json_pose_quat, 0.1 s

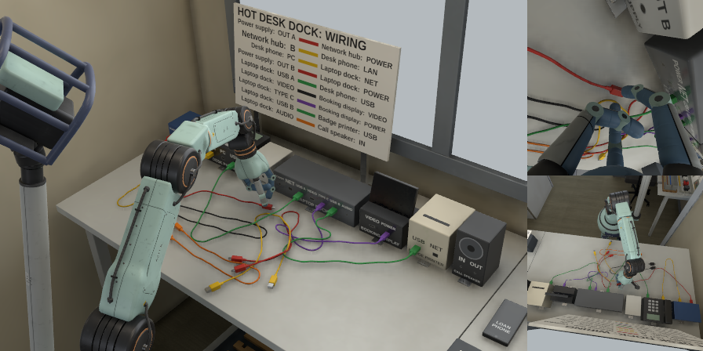R 586 128 35, 10 -21 -97, 38 -90 23, 29, tips 0 28 102, 17 9 147, -17 10 146. Base. Camera -495 -911 1179, 59 56 -58, 65 -75 -7
{"arm": {"position": [0.586, 0.128, 0.035], "rotation": [0.113, 0.974, 0.196, 0.026], "gripper": 0.029, "thumb": [0.000, 0.028, 0.102], "index": [0.017, 0.009, 0.147], "middle": [-0.017, 0.010, 0.146]}, "base": [0.000, 0.000, 0.000]}

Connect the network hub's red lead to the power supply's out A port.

{"arm": {"position": [0.585, 0.131, 0.031], "rotation": [0.111, 0.972, 0.205, 0.027], "gripper": 0.028, "thumb": [0.000, 0.029, 0.103], "index": [0.017, 0.010, 0.147], "middle": [-0.016, 0.010, 0.146]}}
